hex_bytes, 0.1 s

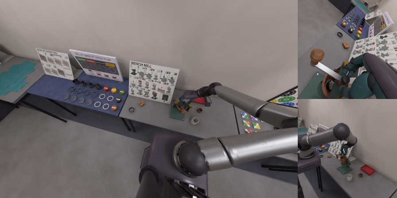R 282 684 384, -3 100 1, -96 -3 27, 26, tips 15 26 124, 24 67 125, 7 68 125, -10 40 62, -21 40 57. Base. Camera 1716, 0 85 52, 100 0 0

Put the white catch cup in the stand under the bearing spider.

7FC7F87A2800800800B9E8008008008008008008008008008008008007FA7FE812800800800
